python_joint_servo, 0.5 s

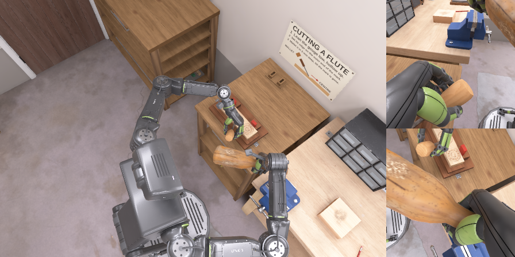R joints 89 24 -76 90 92 -89 21, 452 -34 1071, -38 -21 -90, 58 70 -41, 0, tips 14 46 121, 21 49 125, 4 45 123, -13 47 122, -28 49 109. L joints 67 59 -73 89 123 -63 -19, 453 196 980, -43 -39 -81, -67 74 1, 32, tips 15 -22 124, 21 -70 125, 4 -69 126, -13 -64 122, -27 -66 109. Torso joints 463. Base. Camera 95 -264 2278, 14 39 -91, 93 -38 -2
right.servo_j([1.550, 0.418, -1.323, 1.576, 1.611, -1.553, 0.365])
right.gripper.move(0.000)
right.move_thumb(0.014, 0.046, 0.121)
right.move_index(0.021, 0.049, 0.125)
right.move_middle(0.004, 0.045, 0.123)
right.move_ring(-0.013, 0.047, 0.122)
right.move_little(-0.028, 0.049, 0.109)
left.servo_j([1.161, 1.025, -1.273, 1.558, 2.150, -1.098, -0.336])
left.gripper.move(0.032)
left.move_thumb(0.015, -0.022, 0.124)
left.move_index(0.021, -0.070, 0.125)
left.move_middle(0.004, -0.069, 0.126)
left.move_ring(-0.013, -0.064, 0.122)
left.move_little(-0.027, -0.066, 0.109)
torso.move(0.463)
base.move(0.000, 0.000, 0.000)

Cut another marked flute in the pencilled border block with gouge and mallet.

right.servo_j([1.548, 0.421, -1.316, 1.569, 1.624, -1.551, 0.358])
right.move_thumb(0.024, 0.082, 0.098)
right.move_index(0.017, 0.013, 0.101)
right.move_middle(0.005, 0.036, 0.117)
right.move_little(-0.027, 0.049, 0.109)
left.servo_j([1.155, 1.021, -1.272, 1.545, 2.152, -1.100, -0.349])
left.gripper.move(0.017)
left.move_thumb(0.018, -0.060, 0.110)
left.move_index(0.020, -0.048, 0.118)
left.move_middle(0.005, -0.060, 0.122)
left.move_ring(-0.013, -0.061, 0.121)
